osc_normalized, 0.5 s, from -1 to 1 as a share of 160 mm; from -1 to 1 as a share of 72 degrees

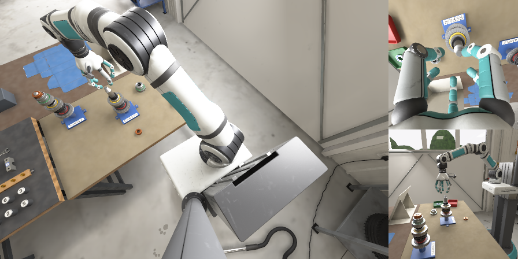R 653 270 1090, 0 0 -100, 90 44 0, 65, tips 0 -40 146, 39 -13 147, 24 33 146, -24 33 147, -38 -13 147. Base. Camera -9 158 1644, 32 -21 -92, -53 -85 0

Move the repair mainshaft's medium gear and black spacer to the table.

[-0.067, 0.083, -0.435, 0.000, 0.000, 0.000, 0.17, 0.000, 0.000, 0.000, 0.000, 0.000, 0.000, 0.000, 0.000, 0.000, 0.000, 0.000, 0.000, 0.000, 0.000, 0.000, 0.000, 0.000, 0.000]
